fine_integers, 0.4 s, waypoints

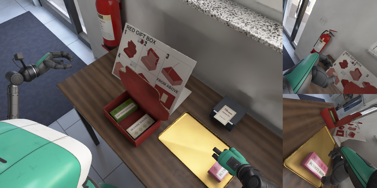R 438 -402 96, 42 -13 -90, 31 95 0, 70, tips 15 4 124, 23 89 125, 6 89 125, -10 40 66, -22 39 59. L 475 358 252, 56 -77 -31, -81 -59 2, 30, tips 15 -25 124, 24 -69 125, 6 -70 126, -10 -40 66, -22 -39 59. Base. Camera 72 -257 925, 49 30 -82, 49 -87 -3
43783,-40153,9589,4285,26584,-950,7000,1512,425,12437,2347,8932,12520,594,8918,12515,-995,4002,6560,-2167,3911,5932,47481,35804,25211,19499,-9651,14000,2994,1509,-2455,12436,2383,-6923,12510,620,-6974,12575,-988,-4006,6579,-2154,-3885,5935,0,0,0

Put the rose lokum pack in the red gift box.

43759,-40284,3138,4291,26595,-951,6987,1514,358,12455,2346,8915,12521,592,8904,12514,-997,4006,6575,-2109,3944,5854,47481,35818,25202,19498,-9648,13998,3044,1520,-2391,12453,2359,-6912,12575,618,-6941,12526,-992,-4012,6562,-2129,-3887,5942,1,0,1
